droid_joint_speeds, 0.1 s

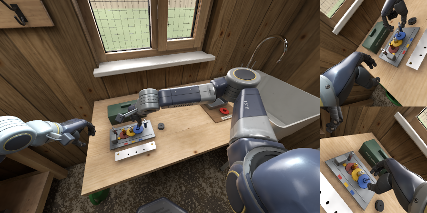R joints 29 97 -95 105 63 -64 64, 490 -25 95, 0 0 -100, 94 35 0, 30, tips 15 24 125, 24 69 126, 6 69 125, -10 40 66, -21 39 59. L joints 68 85 -81 117 76 -65 22, 449 193 115, 0 0 -100, -88 47 0, 36, tips 15 -22 124, 24 -72 125, 6 -72 125, -10 -40 66, -22 -39 59. Torso joints 520. Base. Head -18 43. Camera 112 -25 546, 69 -23 -69, -31 -95 0

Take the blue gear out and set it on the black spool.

[-0.03, -0.31, -0.27, -0.01, -0.43, 0.13, 0.15, 0.68, 0.000, 0.000, 0.000, 0.000, 0.000, 0.000, 0.000, 0.000, 0.000, 0.000, 0.000, 0.000, 0.000, 0.000, 0.000, -0.01, 0.01, 0.01, -0.01, 0.01, -0.01, 0.00, 0.63, 0.000, 0.000, 0.000, 0.000, 0.000, 0.000, 0.000, 0.000, 0.000, 0.000, 0.000, 0.000, 0.000, 0.000, 0.000, -0.004, 0.000, 0.000, 0.00, 0.00, 0.00]
